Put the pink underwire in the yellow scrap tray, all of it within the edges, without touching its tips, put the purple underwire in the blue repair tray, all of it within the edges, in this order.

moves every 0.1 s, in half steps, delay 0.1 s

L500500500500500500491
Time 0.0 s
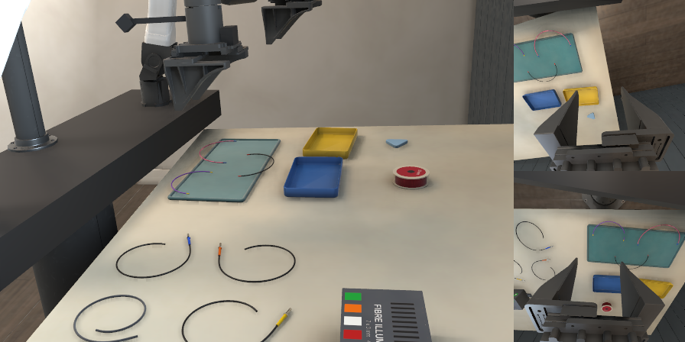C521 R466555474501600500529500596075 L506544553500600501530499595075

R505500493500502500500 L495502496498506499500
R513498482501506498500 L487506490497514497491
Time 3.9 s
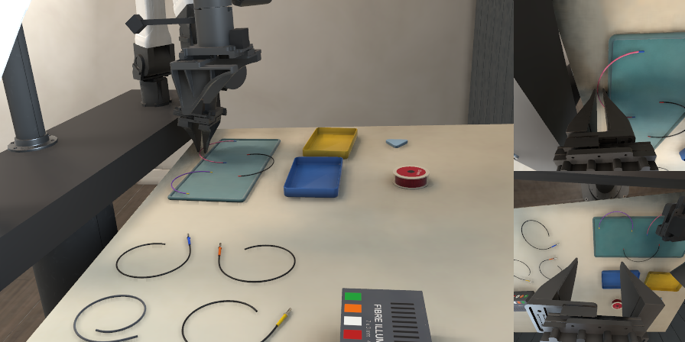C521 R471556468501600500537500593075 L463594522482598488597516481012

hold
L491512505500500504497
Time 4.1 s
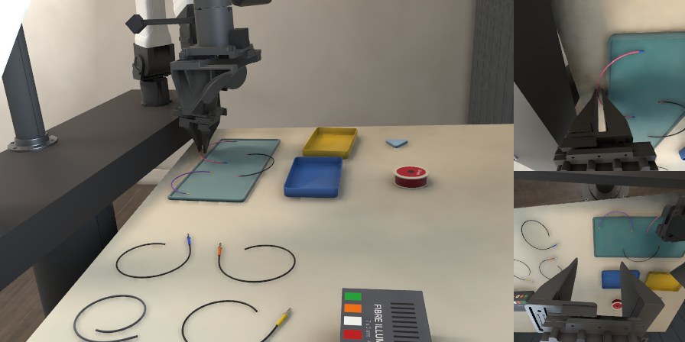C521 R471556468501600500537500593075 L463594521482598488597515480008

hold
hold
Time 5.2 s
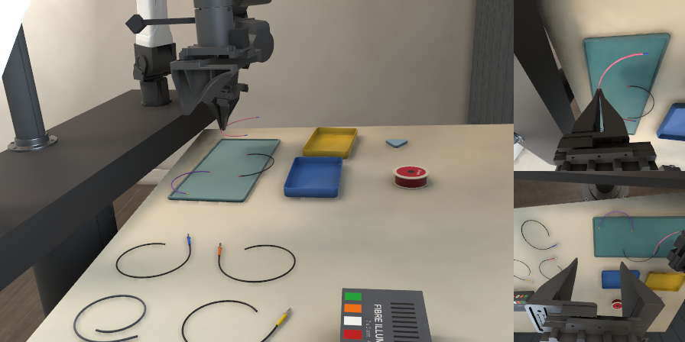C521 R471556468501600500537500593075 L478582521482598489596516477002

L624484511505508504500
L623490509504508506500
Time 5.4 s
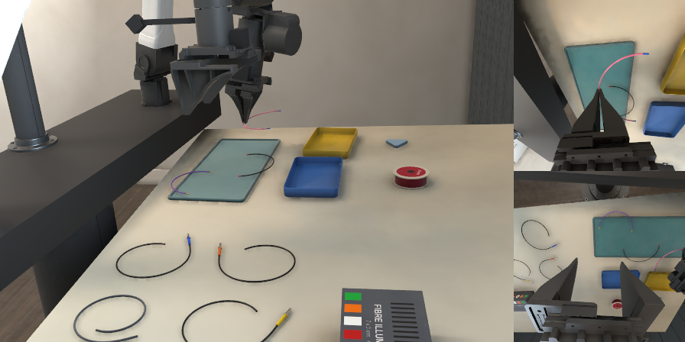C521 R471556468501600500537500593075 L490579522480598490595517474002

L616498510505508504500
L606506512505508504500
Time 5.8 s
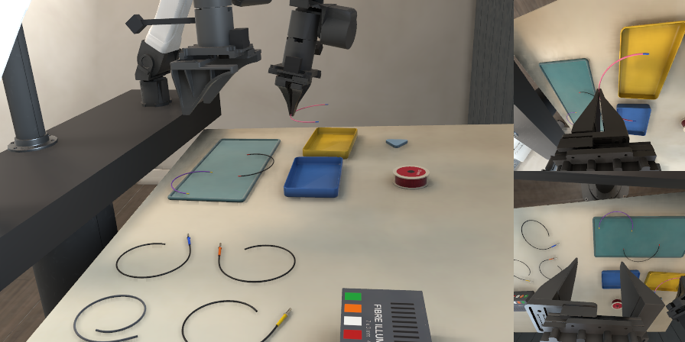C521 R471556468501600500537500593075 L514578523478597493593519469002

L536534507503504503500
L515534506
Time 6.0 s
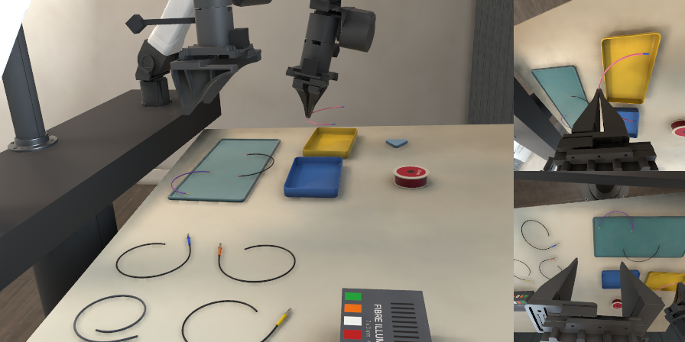C521 R471556468501600500537500593075 L521580524477597493593519468002

L504524506
hold
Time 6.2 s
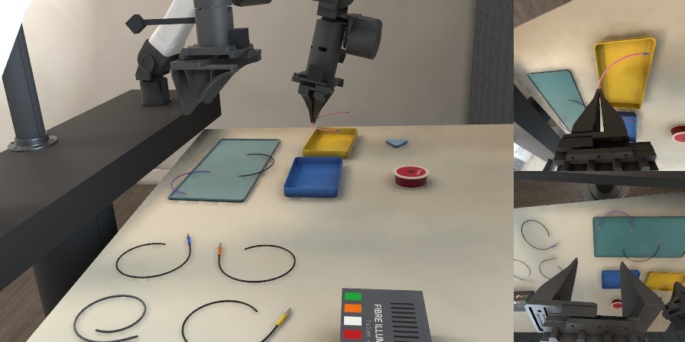C521 R471556468501600500537500593075 L522583524476597494592521467002

hold
L499510506
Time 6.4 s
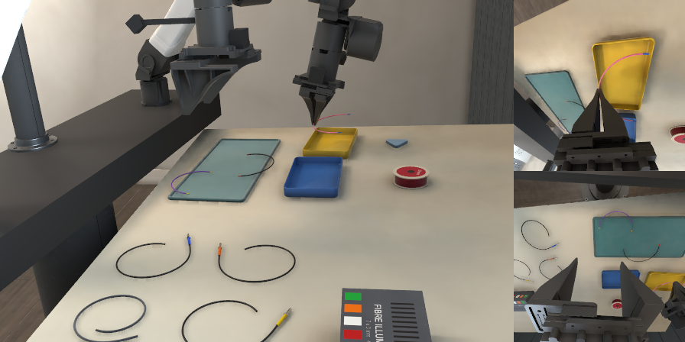C521 R471556468501600500537500593075 L523584523477597494592520467002

L499512506501500503500
L501520503502500505500
L502530501501502507500
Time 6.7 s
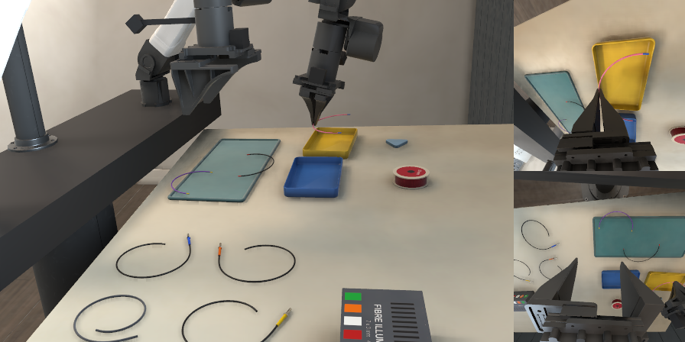C521 R471556468501600500537500593075 L523584524476597494592520467002

L507530499
L508524497
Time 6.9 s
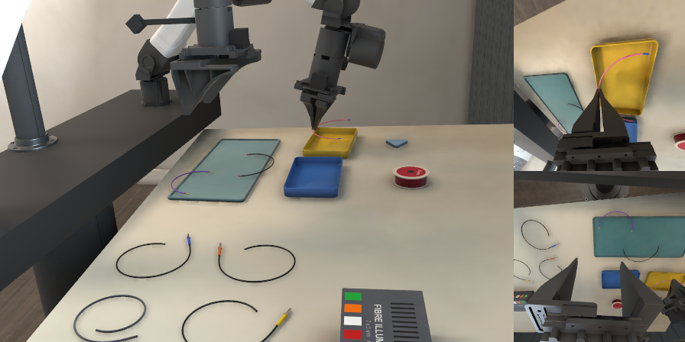C521 R471556468501600500537500593075 L522587524474596495591523467002

L511514496500502500500
hold
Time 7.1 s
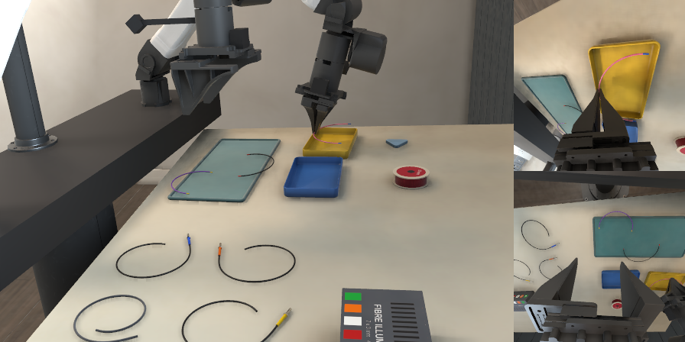C521 R471556468501600500537500593075 L523589523473596495591524466002

L504506500
L502506501499500502500
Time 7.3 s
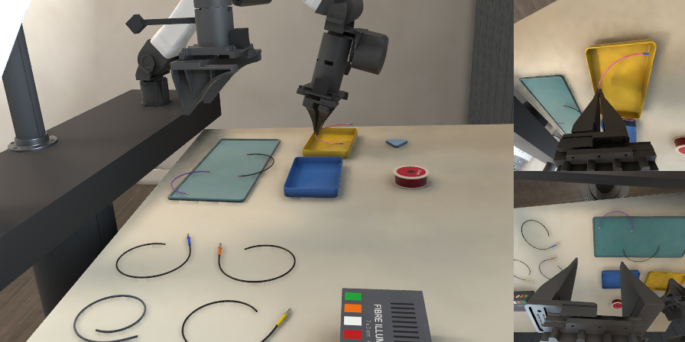C521 R471556468501600500537500593075 L523589523474596495591523466002

hold
L500506500
L500508500
L497520503501498503500
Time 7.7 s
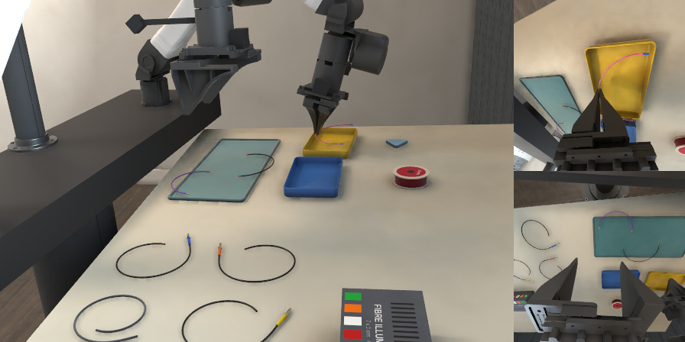C521 R471556468501600500537500593075 L524589523474596495591523466002

L495534502500496504500
L494536504
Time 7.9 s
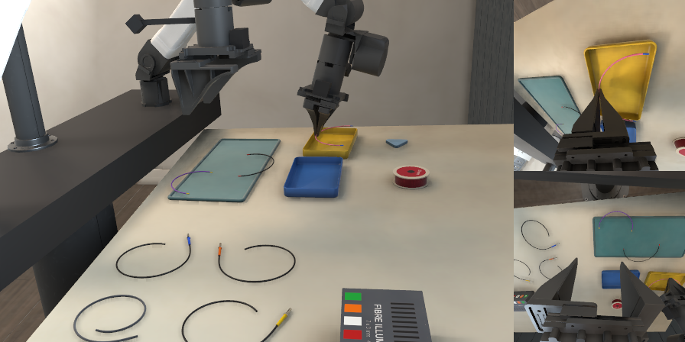C521 R471556468501600500537500593075 L524591523474596495591523467002

L494530504501500503500
L494520504501500503500
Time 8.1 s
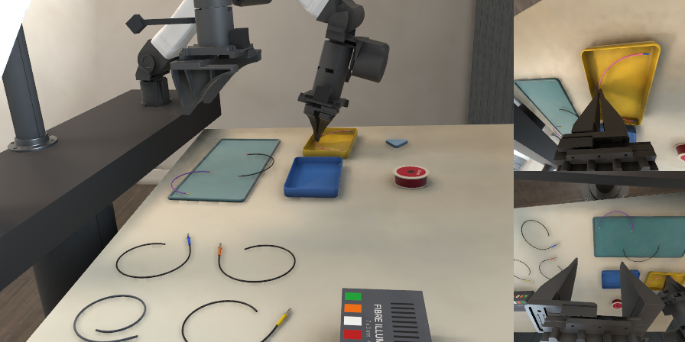C521 R471556468501600500537500593075 L523593523473596495591524467002

hold
hold
R506496485501506498500 L496512505501500503507
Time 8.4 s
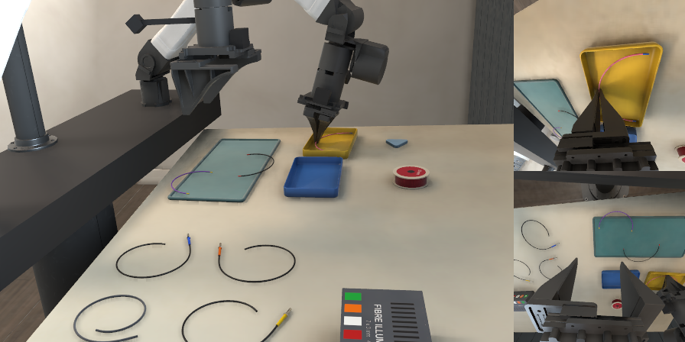C521 R471556468501600500537500593075 L523594523473596495591524467002

R511496470501510498500 L497508503
R513496451501516498500 L503490497498500499500
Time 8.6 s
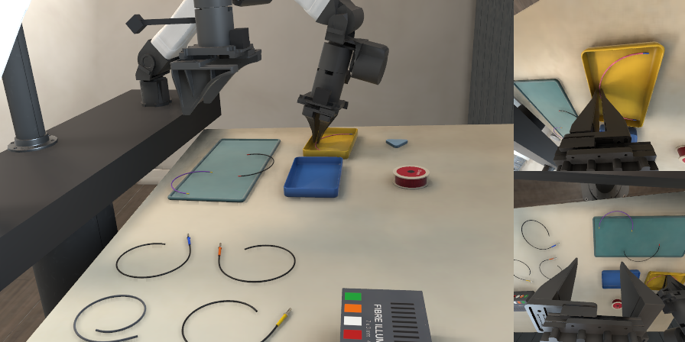C521 R472556467501600500538500592075 L523593523473596495591524467007

R515492437501520498500 L505468493499500497500
R517490427502522496500 L492452483
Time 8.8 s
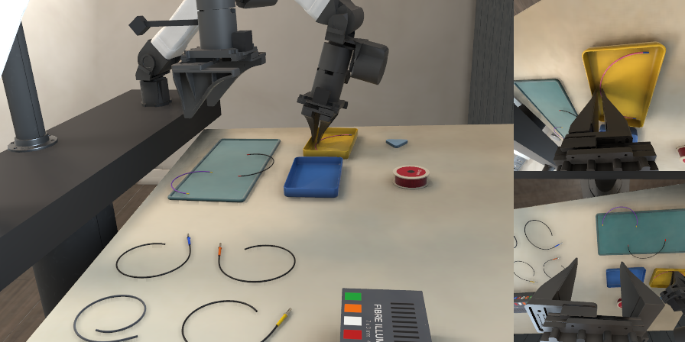C521 R473556463501600499543500590075 L523593523473596495591524467007

R520492421502524496500 L475442473496498494500
R519496419501524498500 L450446456495498491500
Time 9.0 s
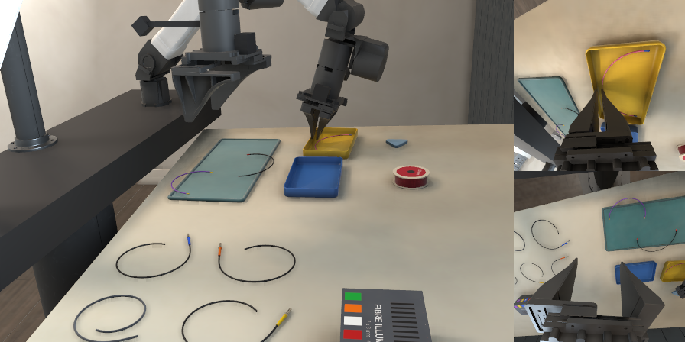C521 R475556455501600499550500587075 L522590522472596496591525467007

R519498419501524498500 L422458444493498490500
R517500418502524501500 L401468437494496493500
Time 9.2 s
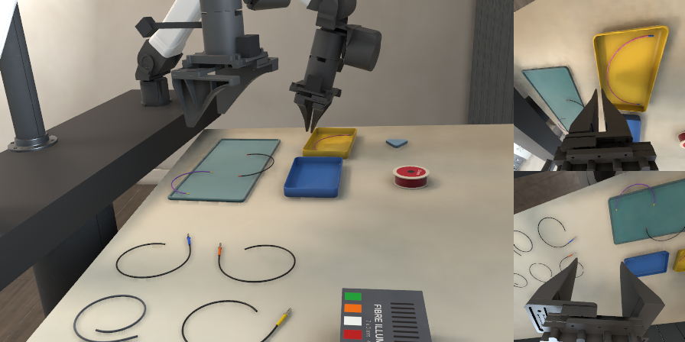C521 R477556447501600499557500582075 L518585519475597494592522467007

R517502418501526503500 L388472437494496493508
R515504417501526503500 L385476438494496493500
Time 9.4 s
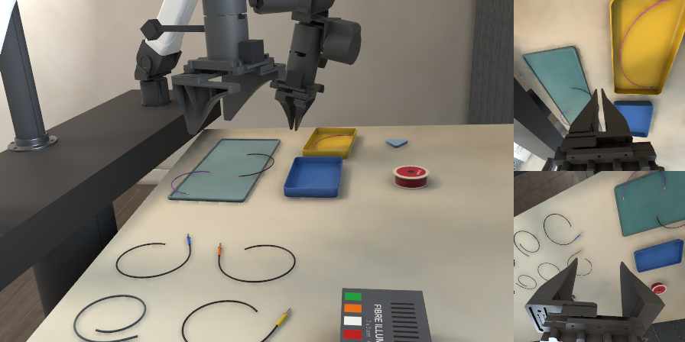C521 R479556439501600499564500577075 L508582512477597492593519468007

R516504420501526503500 L387478439494496493500
R516504424501524503500 L390488438497496492500
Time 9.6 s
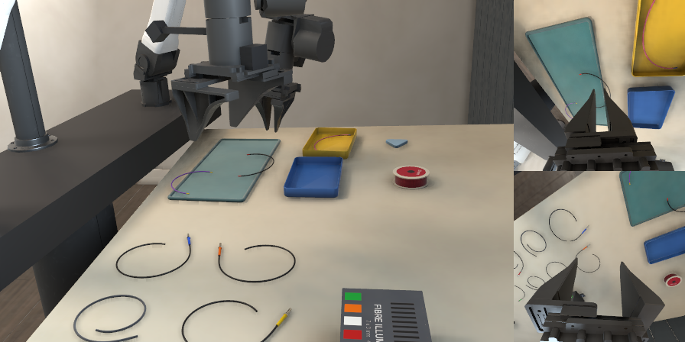C521 R481557431500600499571501571075 L497580506480597491593517468015

R517504433501522503500 L389496440497496492500
R514502443502520501500 L389502444497496492500
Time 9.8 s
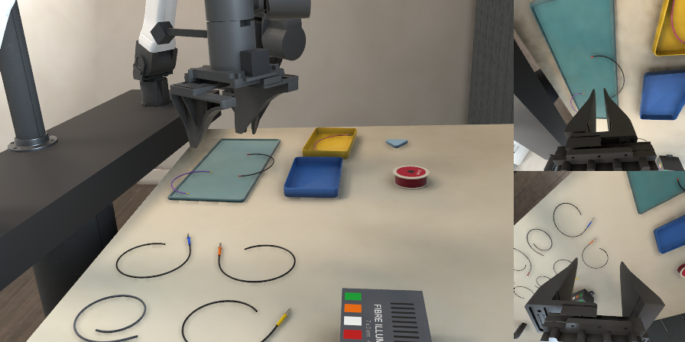C521 R482557423500600499576501564075 L487579499482598489594514469015

R512502453502516501500 L393504446497496492500
R510500467502512501500 L403512453499496493500
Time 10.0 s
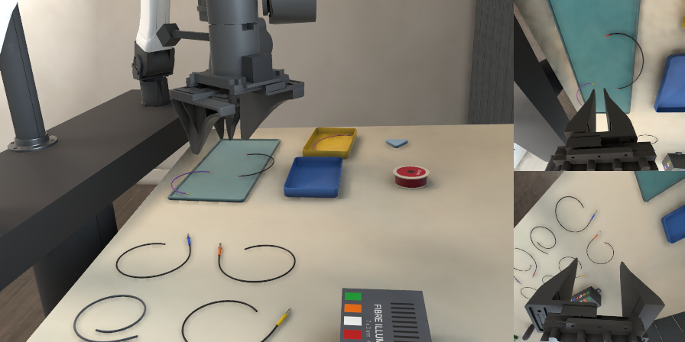C521 R484557417500600499581501559075 L476579493485598488595511470015

R508500477502508501500 L414522457
R506502487 L433530468502498496500
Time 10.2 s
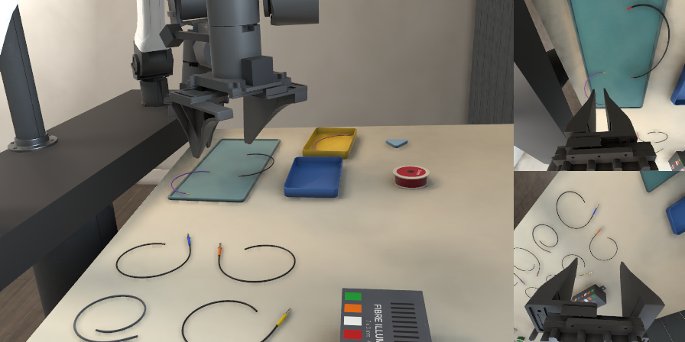C521 R485557414500600499583501556075 L466581488487598488595509472015

L447536477
L467538490503500497500
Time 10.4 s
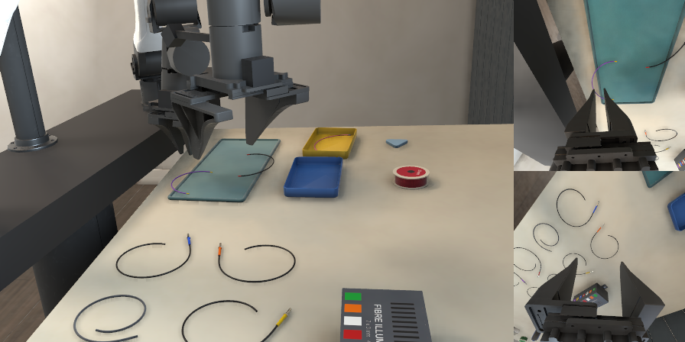C521 R485556412500600499584501555075 L459582484488598486596508472015

L483534499503500499500
R502502501 L492524503
